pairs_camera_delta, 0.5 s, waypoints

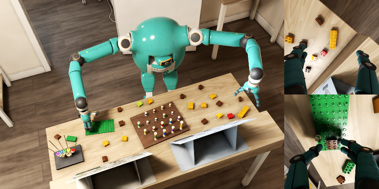R -342 195 1836, 5 62 78, 11 77 -62, 47, tips 0 -33 145, 12 31 147, -12 31 147. L 655 26 1762, 7 61 79, 76 48 -43, 126, tips 0 75 145, 12 -74 147, -12 -74 147. Base. Camera 2362, -6 -61 -79

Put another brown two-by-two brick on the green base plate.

R: position x=+97 y=-40 z=-31 rotation rx=+0.2 ry=-5.8 rz=-7.7 grip=+5 thumb thumb_x=+0 thumb_y=-2 thumb_z=+0 index index_x=+0 index_y=+2 index_z=+0 middle middle_x=+0 middle_y=+2 middle_z=+0 | L: position x=+0 y=+0 z=+0 | base forward=+0 left=+0 turn_left=+0.0
